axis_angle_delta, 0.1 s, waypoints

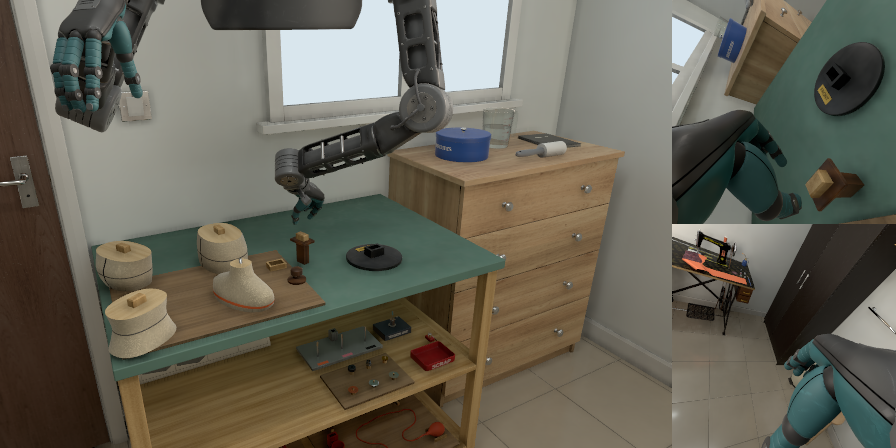R 456 -232 553, 2 7 -100, 97 -25 0, 96, tips 15 -12 123, 21 106 124, 4 106 125, -13 107 122. L -114 31 139, -35 -30 -89, 64 -77 0, 22, tips 15 -21 124, 15 -73 125, 6 -43 75, -10 -40 66. Base. Camera 1185 11 649, -92 8 -38, 9 100 -1

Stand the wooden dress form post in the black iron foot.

right position: 0.0 0.0 -0.1
left position: 0.0 0.0 -1.5; rotation: -0.51 0.17 -0.84 0.5; gripper: 2.2; thumb: 0.0 0.0 0.0; index: 0.0 0.0 0.0; middle: 0.0 0.0 0.0; ring: 0.0 0.0 0.0
base: 0.0 0.0 0.0
